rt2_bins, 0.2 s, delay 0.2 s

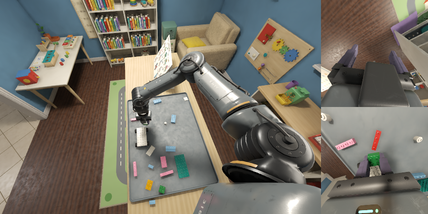R 491 -287 74, 1 0 -100, -83 -56 0, 30. L 207 611 98, 0 0 -100, 0 -100 0, 94. Base. Head -55 58. Camera 200 -57 832, 31 -44 -84, -82 -58 0

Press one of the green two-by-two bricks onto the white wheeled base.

0 126 140 124 129 129 136 253 128 128 128 128 128 128 0 128 128 128 128 128
